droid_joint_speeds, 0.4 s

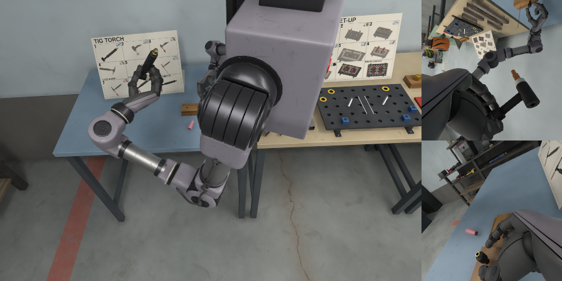R joints 15 32 51 89 -91 -29, 372 -346 917, -50 73 -47, 86 45 -22, 17, tips 15 24 124, 22 68 126, 5 43 75, -11 40 67, -27 38 60. L joints 10 -3 103 -80 98 -20, 391 4 1323, 27 -80 54, 69 55 47, 14, tips 16 -31 124, 22 -60 126, 5 -60 125, -12 -59 122, -30 -55 109. Torso joints 642. Base. Camera -70 531 1803, 29 -56 -78, -92 -38 -7

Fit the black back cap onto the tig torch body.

[-0.08, -0.02, 0.09, 0.01, 0.05, 0.02, 0.83, 0.000, 0.000, 0.000, 0.000, 0.000, 0.000, 0.000, 0.000, 0.000, 0.000, 0.000, 0.000, 0.000, 0.000, 0.000, 0.00, 0.00, 0.00, 0.00, 0.00, 0.00, 1.00, 0.000, 0.000, 0.000, 0.000, 0.000, 0.000, 0.000, 0.000, 0.000, 0.000, 0.000, 0.000, 0.000, 0.000, 0.000, 0.000, 0.000, 0.000, 0.000]
